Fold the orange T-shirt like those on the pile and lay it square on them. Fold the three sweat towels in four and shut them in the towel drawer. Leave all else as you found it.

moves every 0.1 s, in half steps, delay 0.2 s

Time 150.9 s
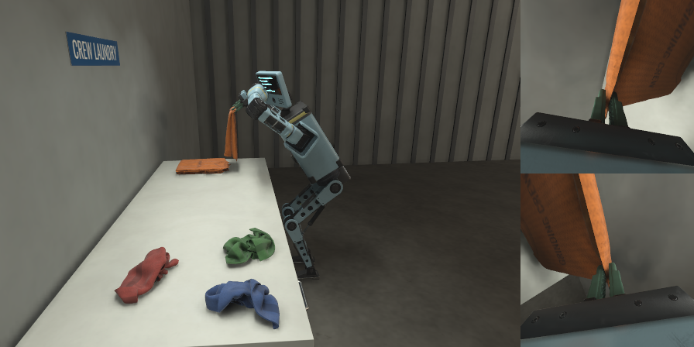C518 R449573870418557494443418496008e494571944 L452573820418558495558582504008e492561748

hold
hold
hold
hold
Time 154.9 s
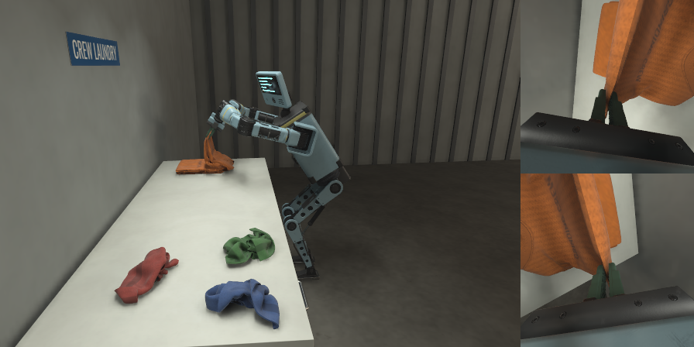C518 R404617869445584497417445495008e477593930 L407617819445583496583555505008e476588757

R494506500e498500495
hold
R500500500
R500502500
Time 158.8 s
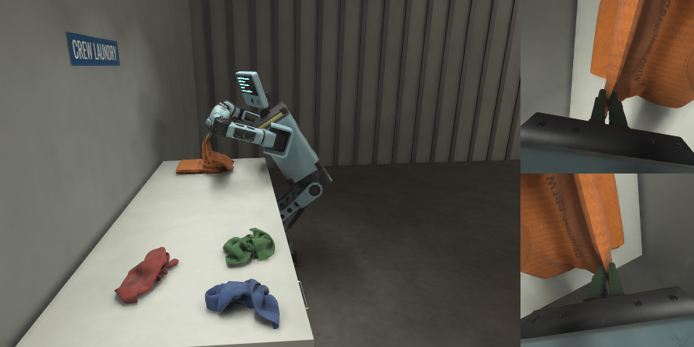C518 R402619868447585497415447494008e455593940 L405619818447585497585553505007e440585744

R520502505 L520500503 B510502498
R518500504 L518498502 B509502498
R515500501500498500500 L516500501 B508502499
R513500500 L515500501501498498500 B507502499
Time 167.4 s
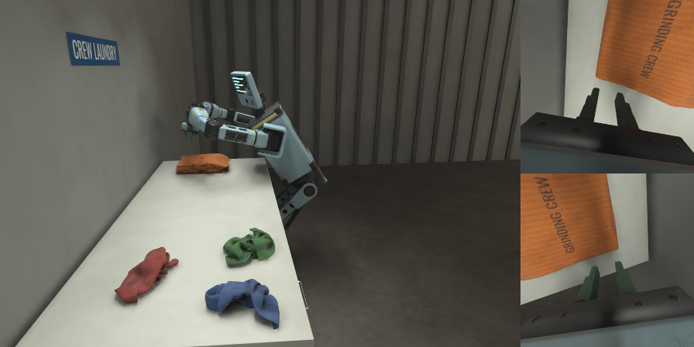C518 R376622870475597499403475493030e440591926 L380621813475597499597525506030e430588749

R576468511501502490500 L577466499499500491500e517460482
R562476511e521478524 L563476500500500494500e513470486
R542486506500500494500e519474517 L544488500500500494500
R520494503e512482508 L521494501
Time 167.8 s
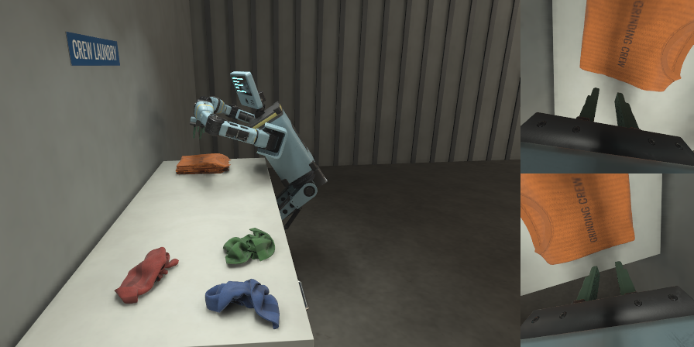C518 R393614873481598499402481494030e445587932 L397613813480598499598520506030e433581744

R506500500
hold
L500500500
R500500500500500500503 L503500499501498498503
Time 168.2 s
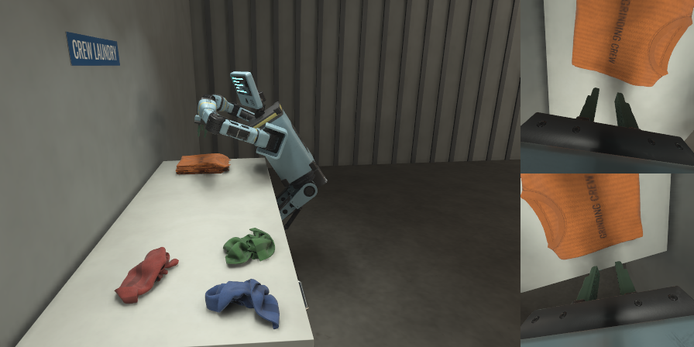C518 R397612873483598499402483494030e447585933 L401612813482598499598518506030e434580744

R508504496501506498500 L506506494501494498500
R517512493499514496505 L511512487501492496505
R525518489498520495500 L517518481502488494500
R532520488498524493505 L523520476503482492506
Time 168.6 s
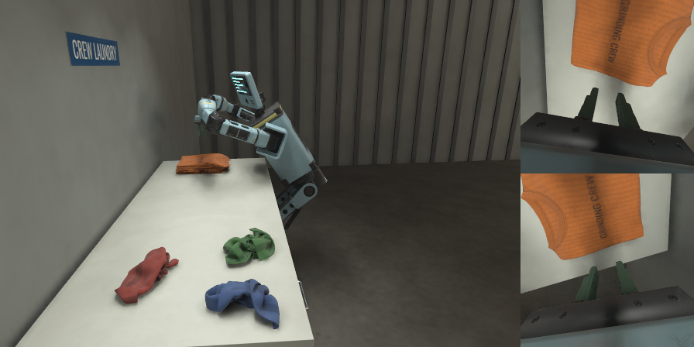C518 R398613873484599500401484497038e447585933 L402613812483599499598517509037e434581742

R535522484498526493500 L526522473503482492500e511498468
R535524484498526493505 L524522472503482492504e517490463
R534524486497526490500 L524522472503482492500e514492471
R534522486497526490505 L524522474501482492506e510506472
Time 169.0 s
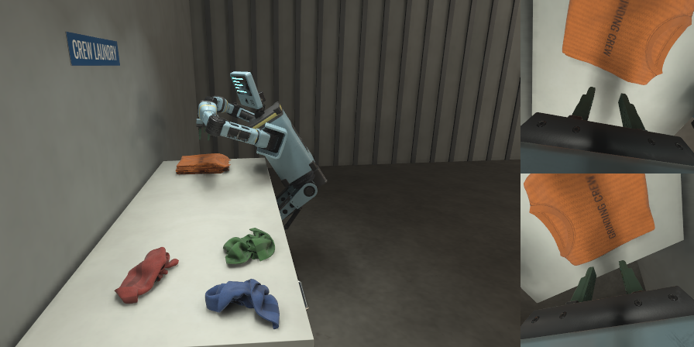C518 R405618869488599501402488516048e447586934 L407618807489599499597511521047e436581735

R533522484498528493500 L524522474501482492500
R535522484498528493505 L526522473503482492505
R535522484499526491500 L526522473503482492500
R532522486499524491500 L523520476503482492500
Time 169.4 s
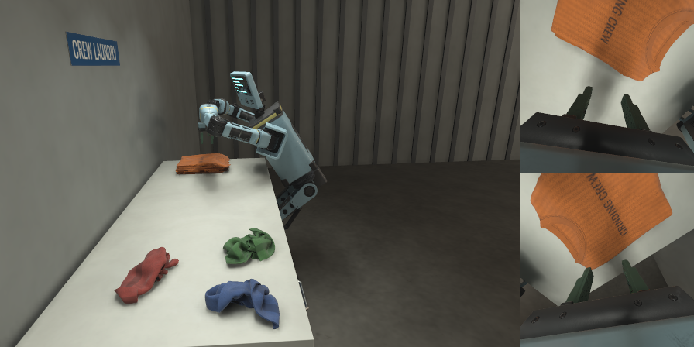C518 R412623866494600501407494536058e446587933 L412623801495600499594505535058e438583729

R525518489498520493500 L517516481502486494500
R517512493498514495500 L513512486499490496500
R510504497
R504502499500502500503e504490501 L501502498
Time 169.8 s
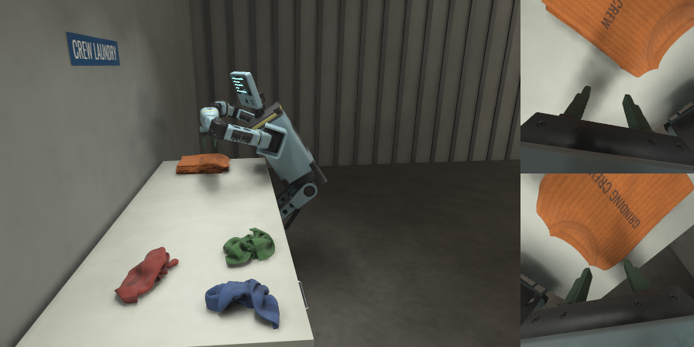C518 R419627863499600500414499552058e446588933 L417627796499600500589501546058e440586724

R500500500e503490499
hold
hold
hold
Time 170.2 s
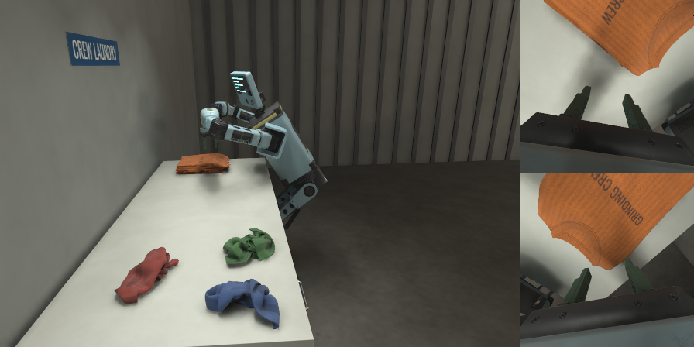C518 R420627863500600500415500553061e446587933 L417627795500600500588500547058e440586724

hold
B500501500
B499503500
B498505500
B498506501
B498507501
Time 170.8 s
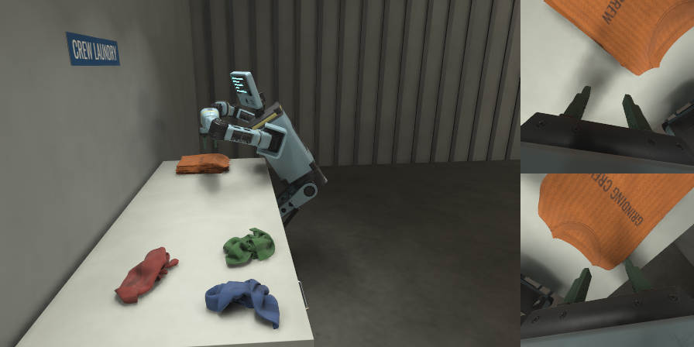C518 R420627862500600500415500553061e446587932 L417627795500600499588500547058e440586722

B497508500
B497510500
B497511501
B496513501
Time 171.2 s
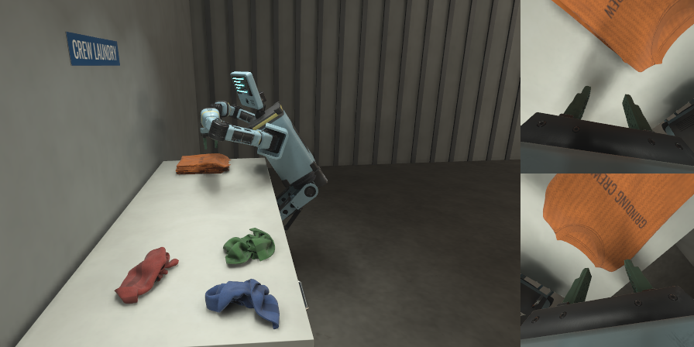C518 R421627859500600500415500553061e447587928 L418627791500600499588500547058e442586719

B495514501
B495515501
B495516501
B495518501
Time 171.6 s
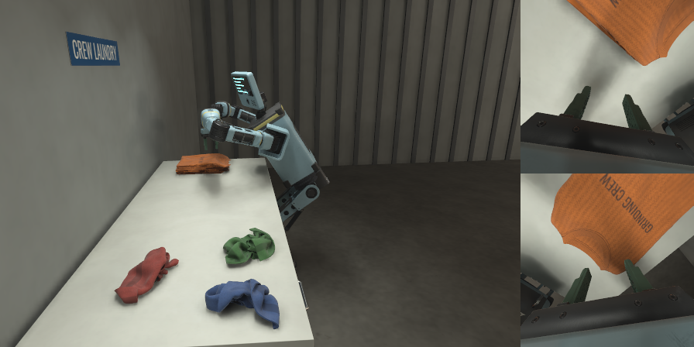C518 R422627852500600500415500553061e449587922 L420627785500600499588500547058e444586712

B494519501
B493521502
B493522502
B493523501
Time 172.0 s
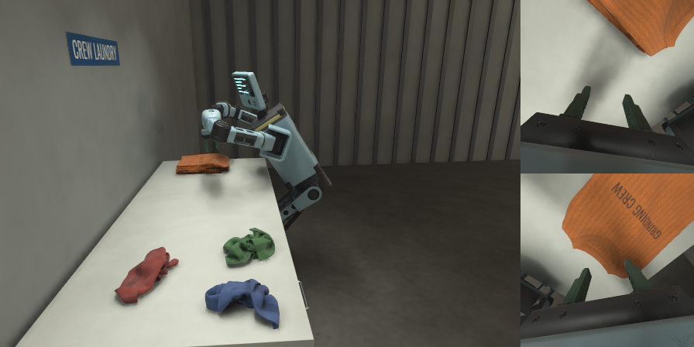C518 R424627844500600500415500553061e451587913 L422627776500600499588500548058e447586703

B492524501
B492525502
B492526502
B491527502
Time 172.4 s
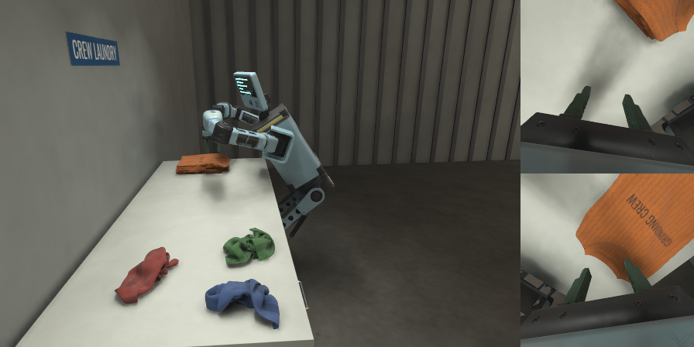C518 R427627833500600500415500552061e453587902 L426627765500600499588500548058e450586692

B491528502
B491530502
B490531502
B490531502
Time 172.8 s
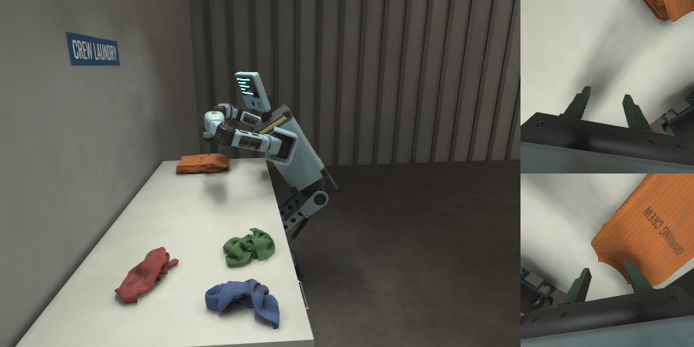C518 R431627820500600500414500552061e456587889 L430627752500600499587500549058e455586679

B490532502
B490533502
B489534502
B489535502
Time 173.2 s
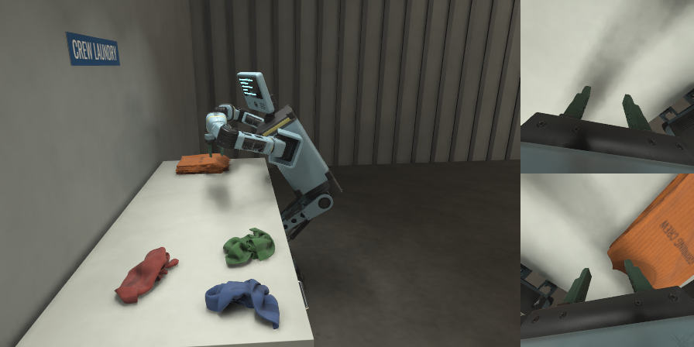C518 R435627805500600500414500551061e460587874 L434627737500600499587500549058e460586664

B489535502
B489536503
B488537503
B488537502
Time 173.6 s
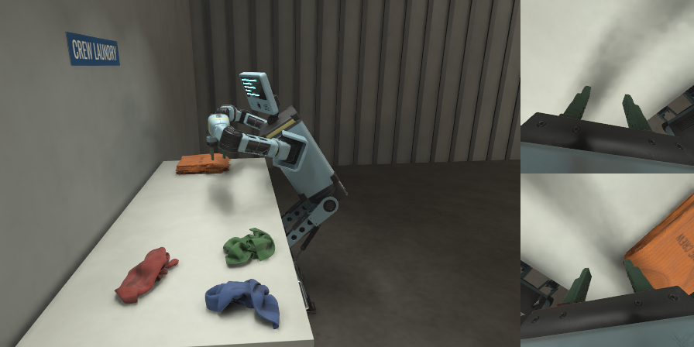C518 R439627788500600500414500551061e464587857 L439627721500600500587500550058e465586648

B488538502
B488538503
B487539503
B487539502
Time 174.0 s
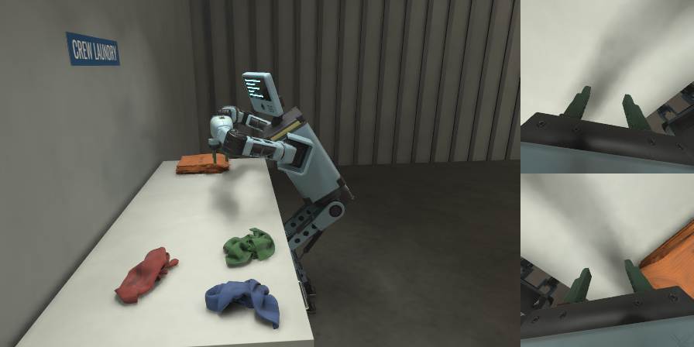C518 R445627771500600500413500550061e469587840 L445627703500600499586500550058e471586630

B488539502
B488540503
B487540503
B487540503
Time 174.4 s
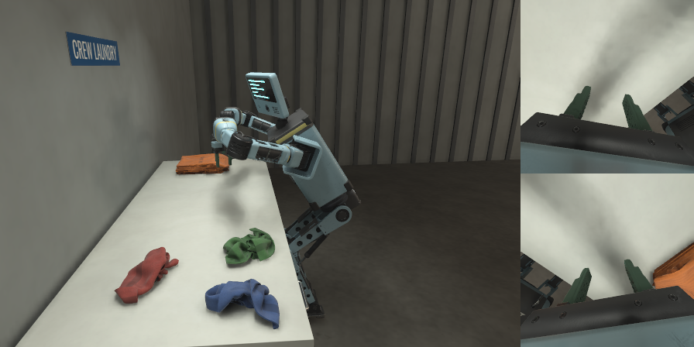C518 R450627753500600500413500549061e474587822 L451627685500600499586500551058e478586612

B487541503
B487541502
B487540502
B487540503
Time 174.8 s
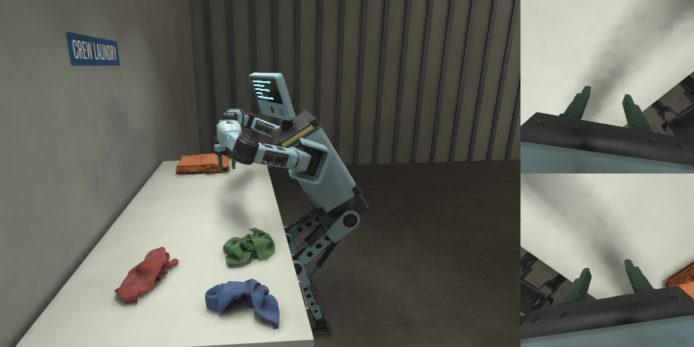C518 R456627734500600500412500548061e479587803 L457627666500600499586500552058e485586593

B487541503
B487540503
B488540503
B488540502
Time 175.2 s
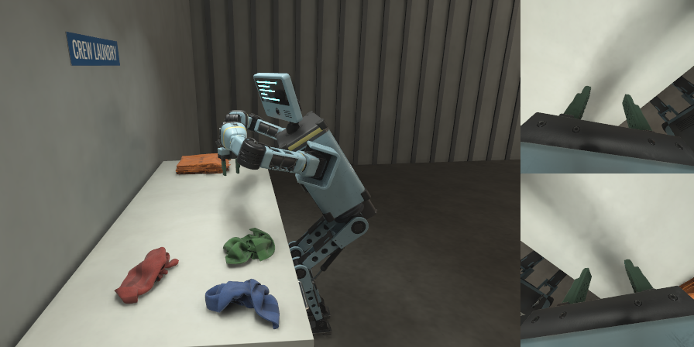C518 R462627715500600500412500548061e484587785 L464627647500600500585500553058e492586575

B487540502
B487539503
B488539503
B488539502
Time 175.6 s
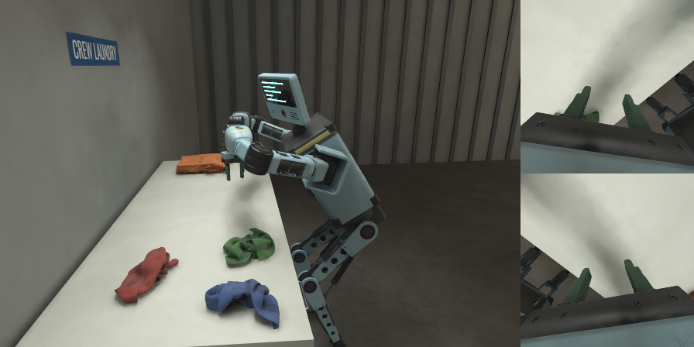C518 R468627696500600500412500547061e490587766 L470627629500600499585500553058e499586557

B488538502
B488537503
B488537503
B488537502
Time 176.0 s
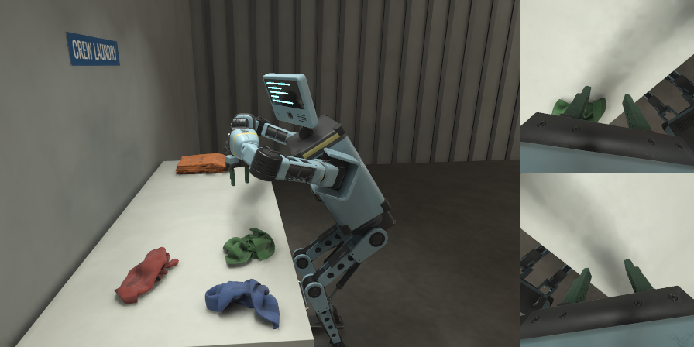C518 R474627679500600500411500546061e495587749 L477627611500600500584500554058e506586539

B489536502
B489535502
B489534502
B489534502
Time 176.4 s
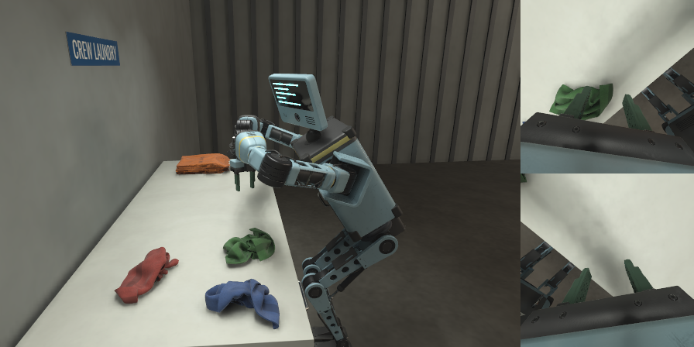C518 R480627662500600500411500546061e500587732 L483627594500600500584500554058e513586523

B489533503
B490532503
B490531502
B491530501
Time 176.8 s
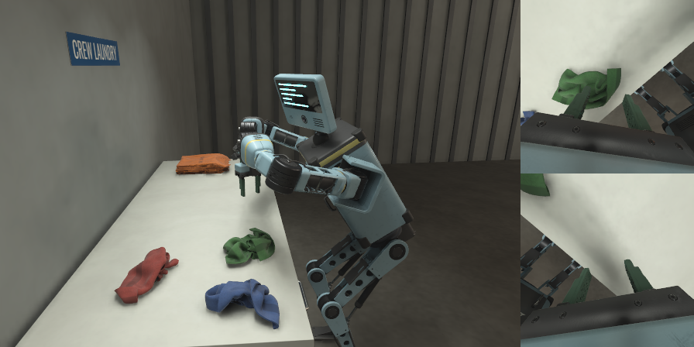C518 R485627646500600500411500545061e505587717 L489627579500600500583500555058e520586508

B491529502
B491528502
B491527502
B492526502
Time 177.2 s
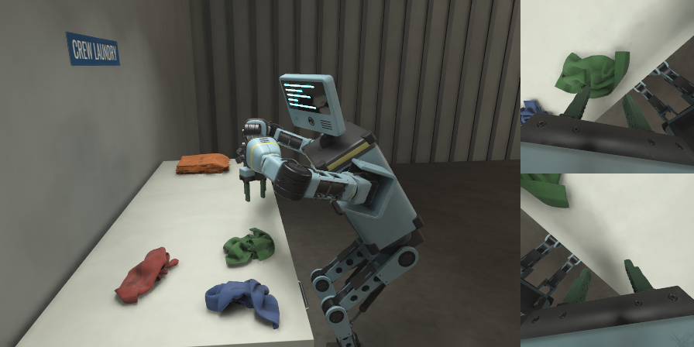C518 R490627633500600500410500544061e510587704 L494627565500600500583500556058e525586495

B492525502
B492524501
B493523501
B494521501
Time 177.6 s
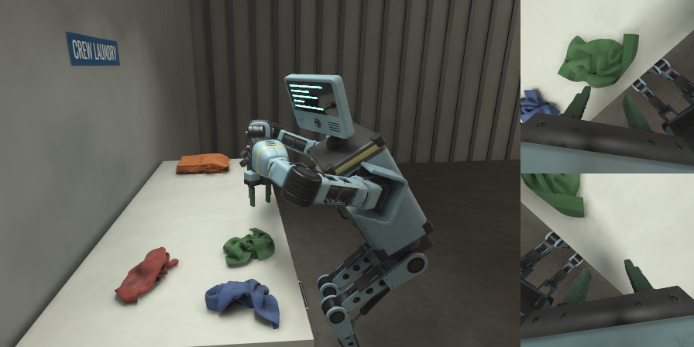C518 R494627621500600500410500544061e514587693 L499627554500600500583500556058e530586483

B494520502
B494519501
B494518501
B495516501
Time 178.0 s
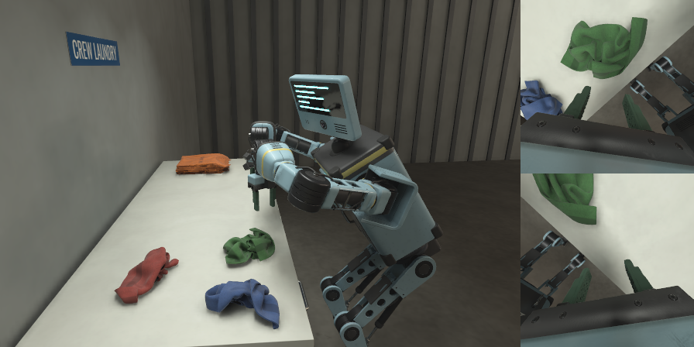C518 R498627611500600500410500544061e517587683 L503627544500600500583500556058e534586474

B495515501
B496514501
B496512501
B496511501
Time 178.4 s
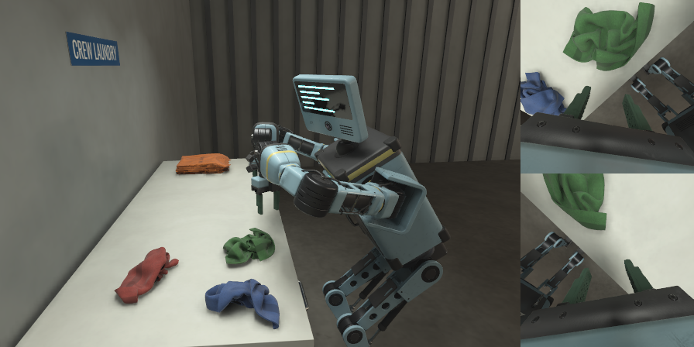C518 R500627604500600500410500543061e519587676 L506627537500600499582500557058e537586467

B497509501
B498508500
B498507500
B498505500
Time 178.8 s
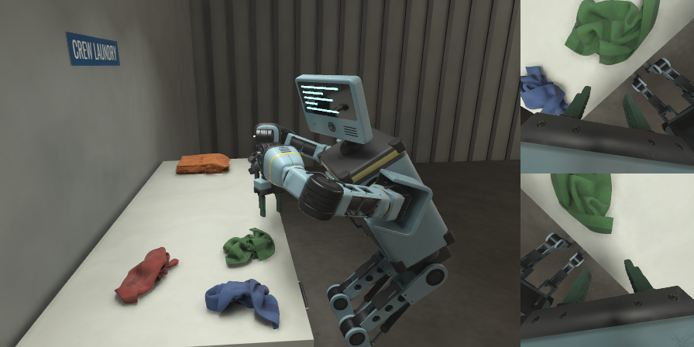C518 R502627599500600500410500543061e520587672 L508627532500600500582500557058e539586463

B499504501
hold
hold
hold
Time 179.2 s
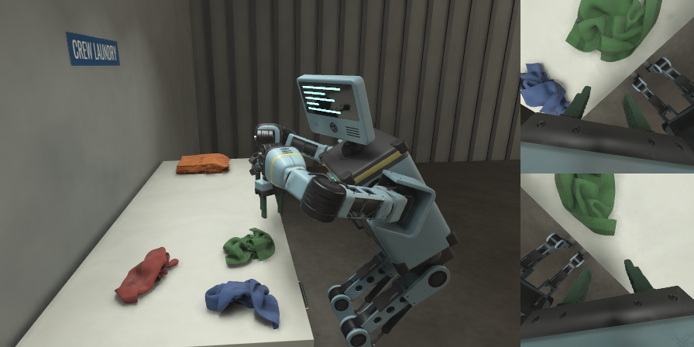C518 R503627597500600500410500543061e521587670 L509627530500600500582500557058e540586461

hold
hold
hold
hold
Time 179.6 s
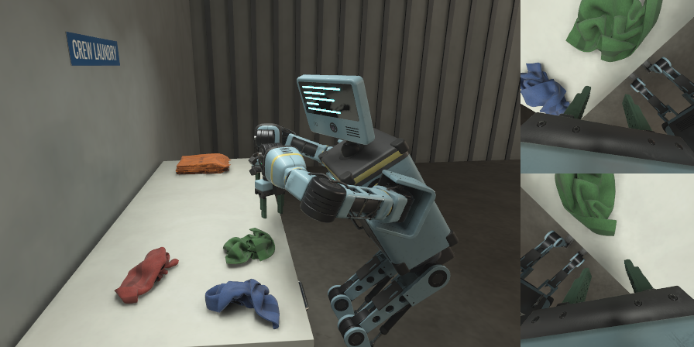C518 R503627597500600500410500543061e521587670 L509627530500600500582500557058e540586461

R487506495498500495500
R473512491495502490497
R463520485491502484500
R455526483490502480497
R453532482489502477500
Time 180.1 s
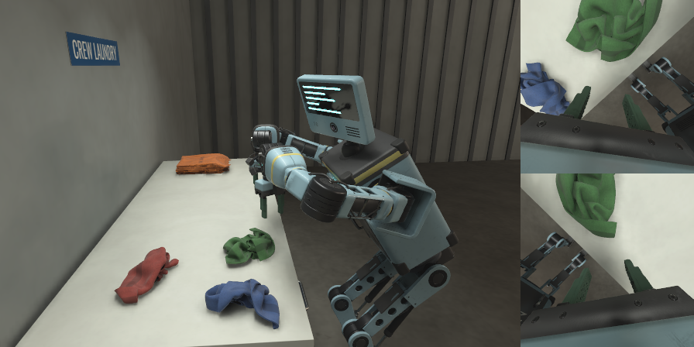C518 R499629596505600497410506544058e519591668 L509627530500600499582500557058e540586461

R454534480487502477500
R458536481487502477500
R463540483488502475496
R469544485488502475500
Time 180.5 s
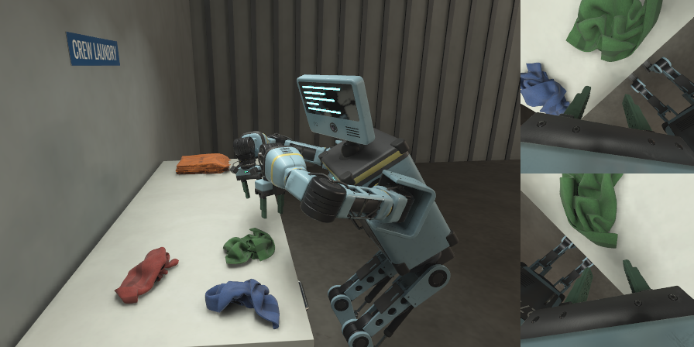C518 R489636592523596488414526543056e515599662 L509627530500600499582500557058e540586461

R475546485486502474500
R486544487486504474500e491536476
R493548489488504475500e494536479
R499552491489502477500e496540482
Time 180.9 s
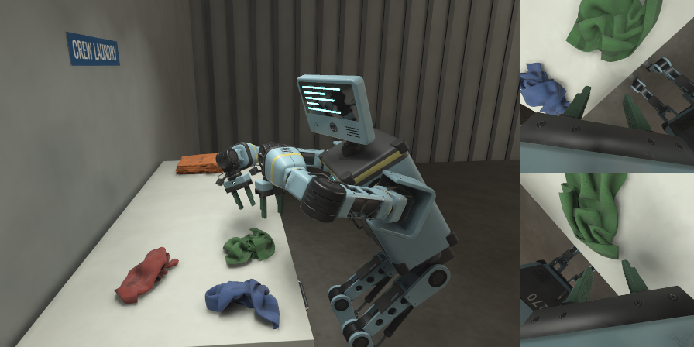C518 R483646589542588478422548541052e512608655 L509627530500600499582500557058e540586461

R504556495490500480500
R506560496491500482500
R506556496491500484500
R508546496493500489500
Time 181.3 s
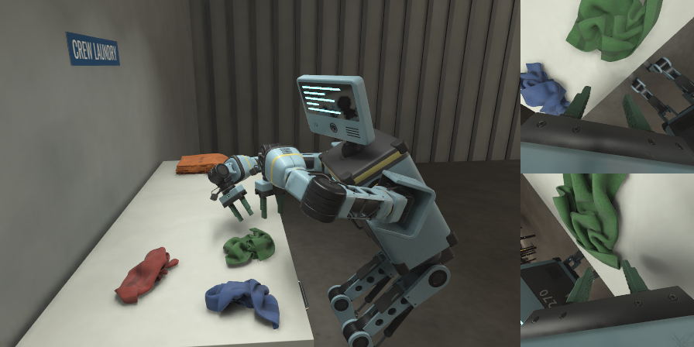C518 R483658587556577470432564537052e512617652 L509627530500600499582500557058e540586461

R507532498496500492500
R504516501
hold
hold
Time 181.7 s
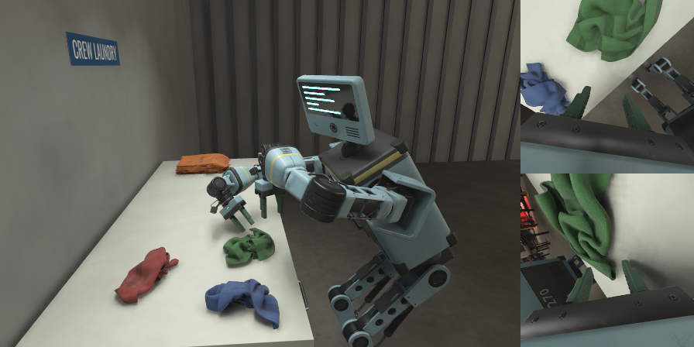C518 R484667586563571467438571534052e512623650 L509627530500600499582500557058e540586461

hold
R504502499
R511504499
R515504501
R519502500
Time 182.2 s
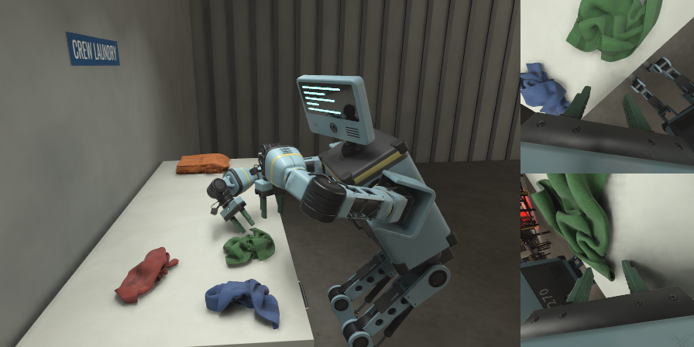C518 R485667586562571467438571534052e512623651 L509627530500600500582500557058e540586461

R522502497
R523502495
R522500493e504496514
R520498492
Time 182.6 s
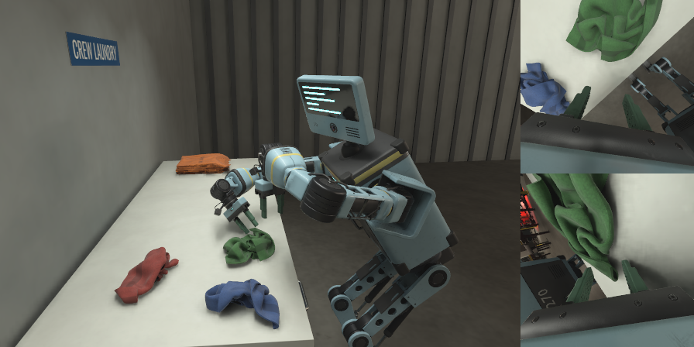C518 R489668586562571467438571534052e513624655 L509627530500600500582500557058e540586461

R517498489
R517500487
R513500487
R507500492
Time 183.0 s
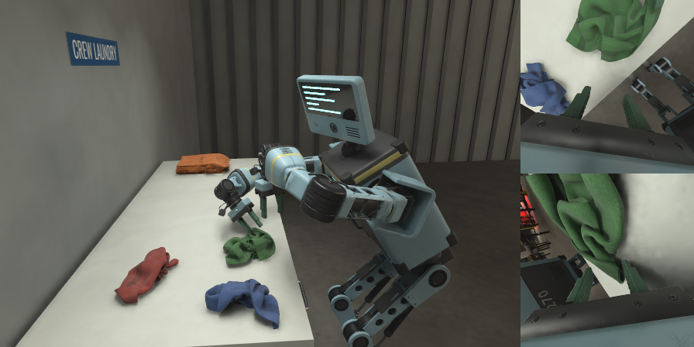C518 R493668584562571467438570534052e514624656 L509627530500600500582500557058e540586461

R504500495
hold
hold
hold
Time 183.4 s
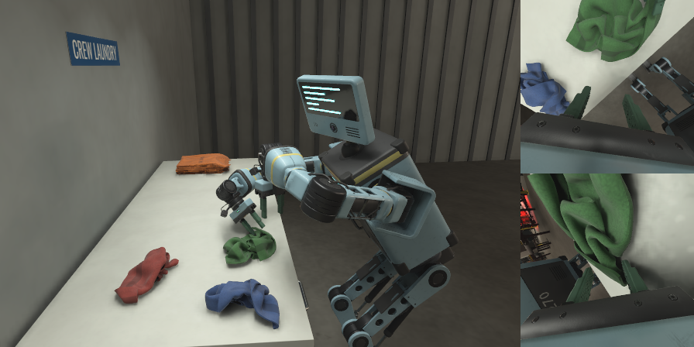C518 R495668582562571467438570534052e514624656 L509627530500600499582500557058e540586461

hold
R497500503498500499486
R492500504500500500473
R492502506
R492502506500500500490
R490504505500500500490
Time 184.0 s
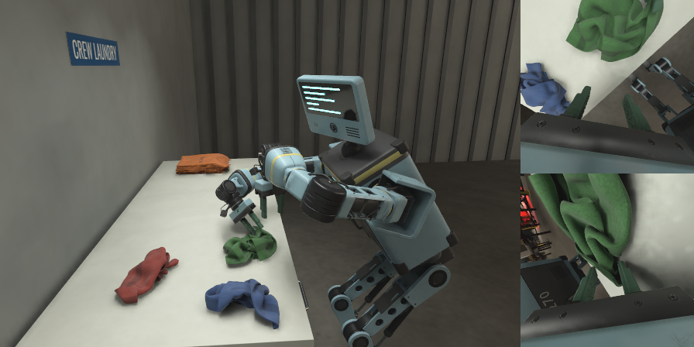C518 R494668583562571467438571534025e514624656 L509627530500600499582500557058e540586461

R490504503500500500490
R492506504500500500492
R492508504500500500494
hold
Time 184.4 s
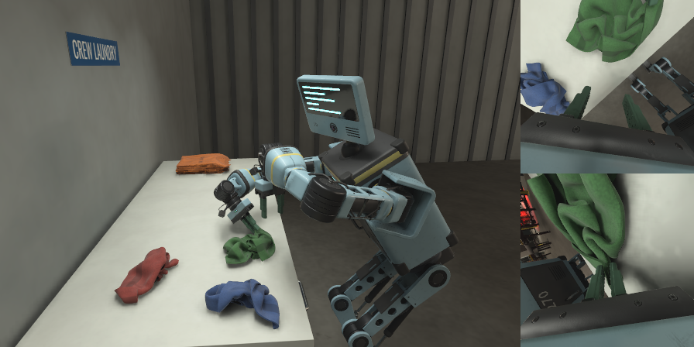C518 R492668584562571467438571534008e513625655 L509627530500600499582500557058e540586461

hold
hold
R500498500
R502484501497500503500
R502468501492498506500
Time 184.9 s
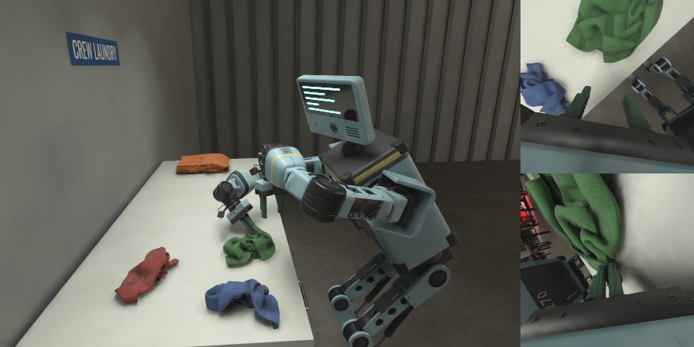C518 R491669584562571467438571534007e513625655 L509627530500600499582500557058e540586461

R504452501489496507500 L501500498
R504442499487496508500e503474522 L501500496
R504436499485496507500 L499500496
R504434501484496509500 L499500496502500501503
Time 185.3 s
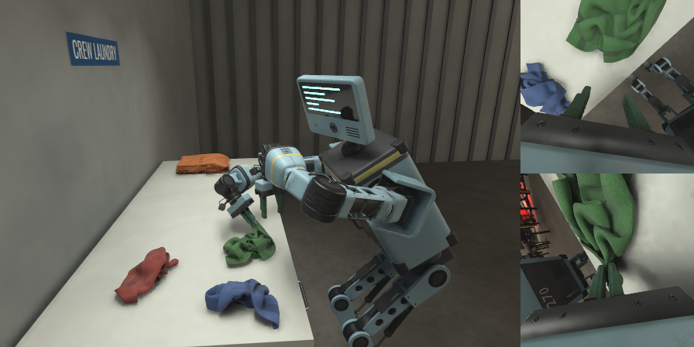C518 R492659584559571462433570527007e514621659 L509627530500600500582500557058e540586461

R501436503483496513500 L499502497508504501500
R499436502484496516500 L498500499514510503500
R499436504483498518500e511472531 L496500499518512504500
R498436506483498519500 L492502497520514505504
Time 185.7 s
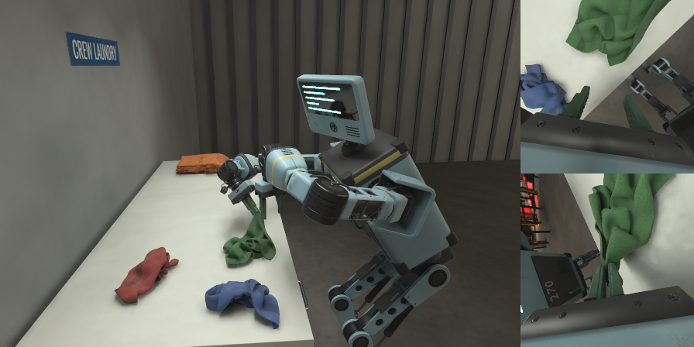C518 R492645585553572455426565517007e515616664 L508627529499600505584498554061e541588458

R497438509482498521500 L491504497521514505500
R496438511482496521500 L491502497521514505500
R498436512485496520500 L491504497522514503500
R499436510483498519500 L491504497522512503504
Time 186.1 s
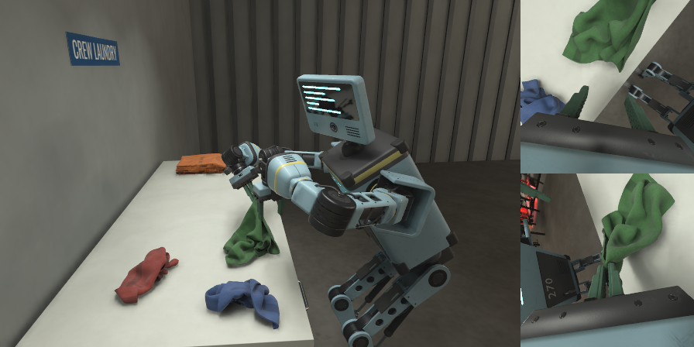C518 R492631587542573447416554507007e518611671 L507628528497598521590493544065e545593452

R497436509482498521500e511476523 L490504499521512505500
R497436509484498522500 L489504501521514505500
R497436509485498520500 L489504501521514505500
R497436508487498519500 L490504503523512508504e519518481
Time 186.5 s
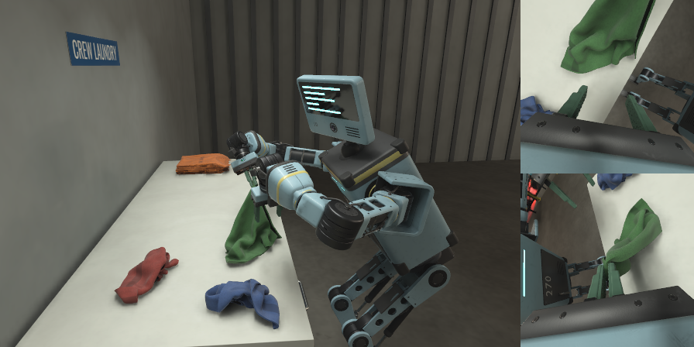C518 R491617589531572438408540500007e521607676 L504629528497593537594490533069e549599447

R497438508492498518500 L492506506525510508500
R497436508494498519500 L491506508527510509500
R496438507496498518500 L491510508527510509500
R496438507496498518500 L489510507526510511504
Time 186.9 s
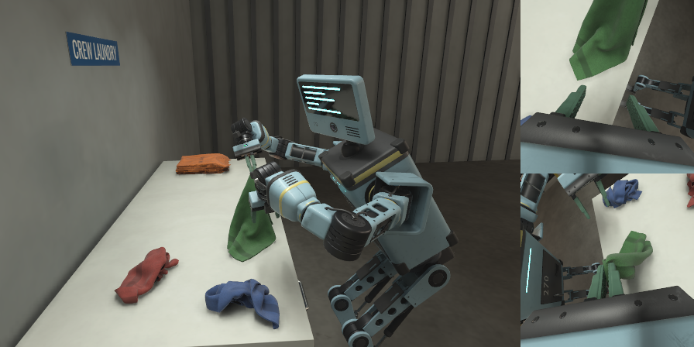C518 R491602591522571433403526496007e522602678 L502630529495584554597491523073e553605443

R498436506495498520500e508466503 L489510509528510512500
R498436506495500520500 L490512509528510512500
R496436505495500520500 L492512512526510511500
R496440505496498518500 L492514512524510510503
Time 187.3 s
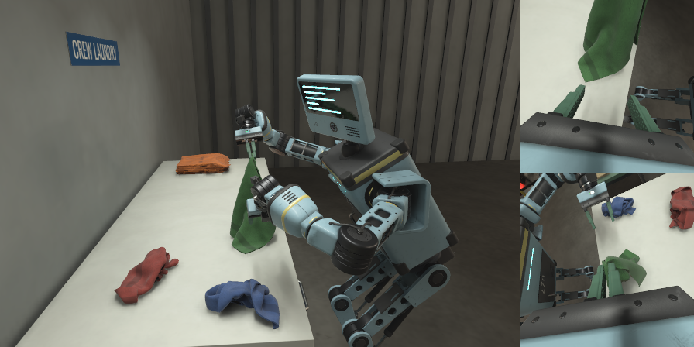C518 R490588592512572431401512495007e523594677 L500632531494570571599495513077e557612440

R497452503495498513500 L492510510521508507500
R499468502497500509500 L494508506515506505500
R499484502498500506500
L499500502502500501500
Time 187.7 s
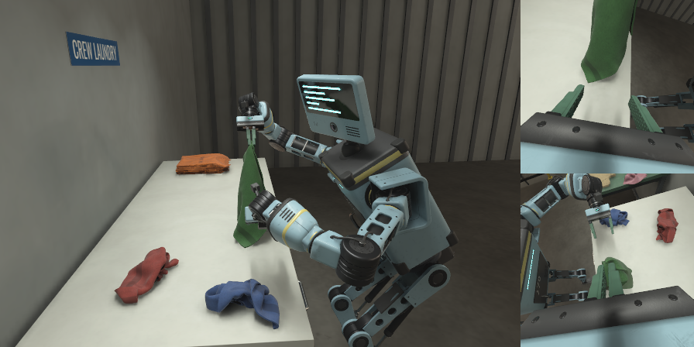C518 R490578593505571430400501494007e523590676 L498635533495558581600500506080e558619440

R500500500
hold
hold
hold
